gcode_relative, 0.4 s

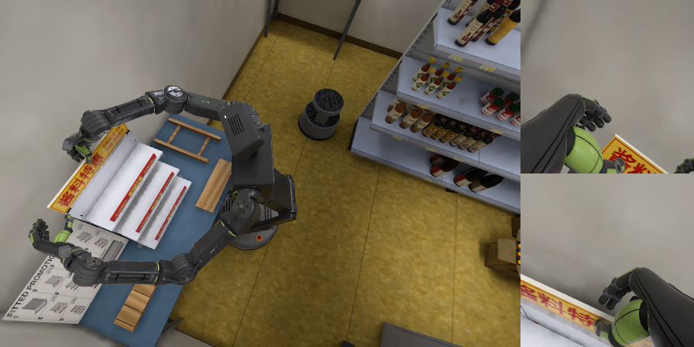R 650 34 554, 14 33 -93, 93 -37 1, 22, tips 15 28 124, 24 65 126, 6 65 126, -10 40 66, -21 39 60. L 665 271 586, 29 -92 -25, -96 -27 -13, 56, tips 15 -11 124, 21 -82 125, 4 -82 125, -12 -83 121, -27 -85 109. Base. Camera 69 458 1394, -8 -40 -91, -100 4 8

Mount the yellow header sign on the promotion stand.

T1 G91 G1 X0.5 Y0.2 Z49.5 A0.0 B0.0 C0.0 S21.4
